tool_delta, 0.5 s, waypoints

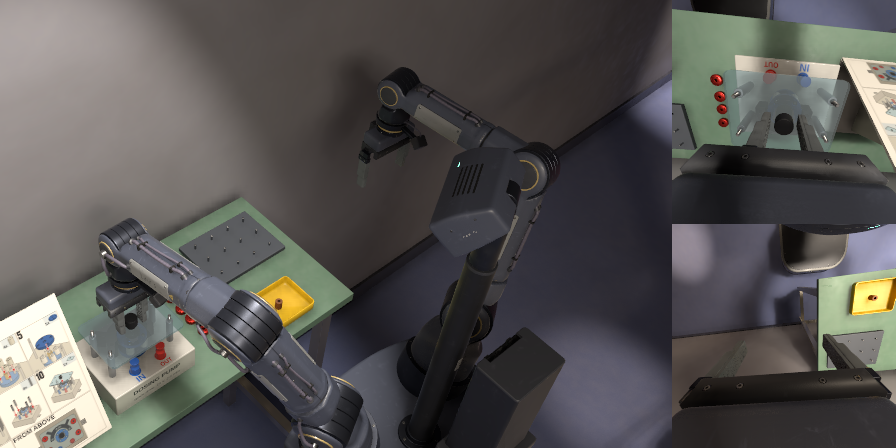R 253 1223 1398, 0 100 0, -74 0 -67, 110. L -232 1334 1019, 1 100 0, -71 1 -70, 37. Base. Camera 1479, 9 71 70, 99 -12 0

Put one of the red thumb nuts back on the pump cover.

R500500500500500500500 L500500484500500500504 B500500500
